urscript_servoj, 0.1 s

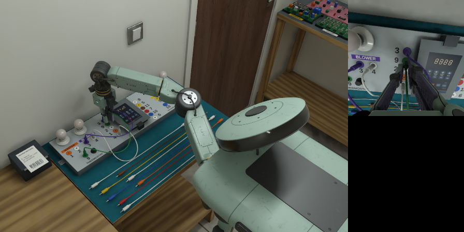R joints 33 109 -89 67 -72 100 29, 831 19 932, -4 0 -100, 11 -99 0, 11. Torso joints 583. Base. Camera -166 676 2112, 48 -52 -70, -70 -71 5
servoj([0.5757, 1.8958, -1.5566, 1.1624, -1.2546, 1.7474, 0.5054])
rq_move(232)
set_torso([0.583])
set_base([0.000, 0.000, 0.0000])

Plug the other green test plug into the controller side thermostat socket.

servoj([0.5772, 1.8911, -1.5592, 1.1673, -1.2574, 1.7417, 0.5069])
rq_move(251)
